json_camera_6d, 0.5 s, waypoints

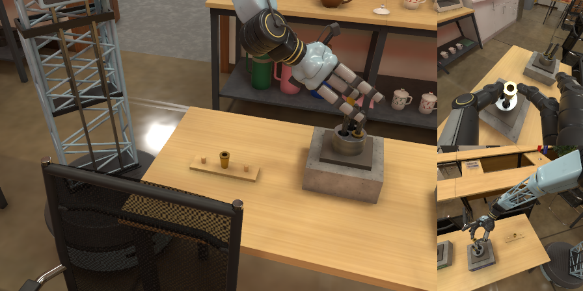R 327 -143 1042, 82 37 43, 15 58 -80, 23, tips 0 -24 175, 30 99 175, 0 22 178, -30 95 176. Camera 822, -1 -79 -61
{"arm": {"position": [0.327, -0.143, 1.042], "rotation": [0.545, -0.728, -0.417, 0.154, 0.576, -0.803], "gripper": 0.023, "thumb": [0.000, -0.024, 0.175], "index": [0.030, 0.099, 0.175], "middle": [0.000, 0.022, 0.178], "ring": [-0.030, 0.095, 0.176]}}

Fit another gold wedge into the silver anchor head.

{"arm": {"position": [0.326, -0.093, 1.085], "rotation": [0.543, -0.733, -0.409, 0.172, 0.574, -0.801], "gripper": 0.008, "thumb": [0.000, -0.010, 0.171], "index": [0.030, 0.099, 0.175], "middle": [0.000, 0.000, 0.169], "ring": [-0.030, 0.095, 0.176]}}
